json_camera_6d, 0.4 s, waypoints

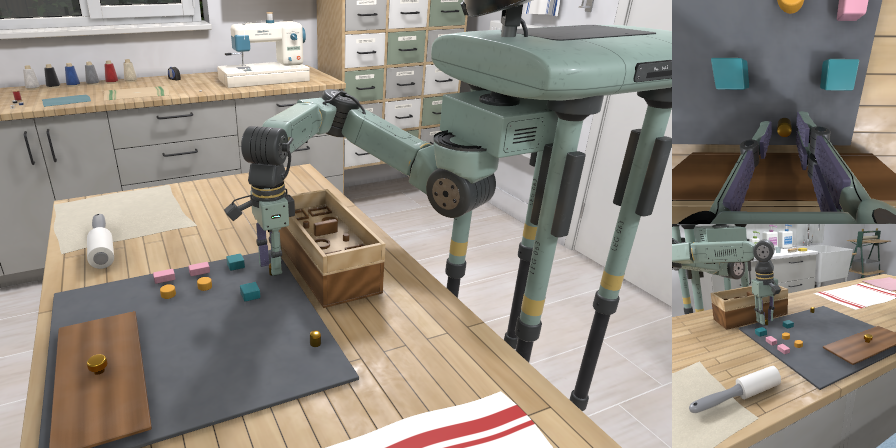R -128 76 1065, 0 89 45, -39 -41 82, 32. Base. Camera 585, 0 -89 -45
{"arm": {"position": [-0.128, 0.076, 1.065], "rotation": [-0.919, 0.182, -0.350, -0.395, -0.414, 0.820], "gripper": 0.032}, "base": [0.000, 0.000, 0.000]}

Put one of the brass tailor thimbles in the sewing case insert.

{"arm": {"position": [-0.128, 0.080, 1.067], "rotation": [-0.919, 0.180, -0.351, -0.395, -0.414, 0.820], "gripper": 0.011}, "base": [0.000, 0.000, 0.000]}
